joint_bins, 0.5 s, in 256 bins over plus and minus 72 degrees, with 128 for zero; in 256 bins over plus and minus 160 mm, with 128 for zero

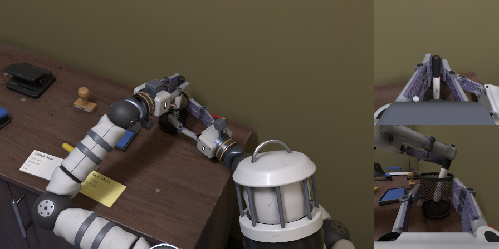R joints 119 -22 101 54 -5 5 78, 525 379 801, 36 93 9, 93 -36 1, 63. L joints 152 91 96 110 -93 -43 15, 553 406 872, 94 -20 -26, -20 -98 5, 19. Torso joints 171. Camera -400 8 1799, 65 25 -72, 40 -91 5

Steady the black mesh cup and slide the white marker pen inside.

128 128 128 128 128 128 128 129 126 132 125 132 126 133 129 23 128
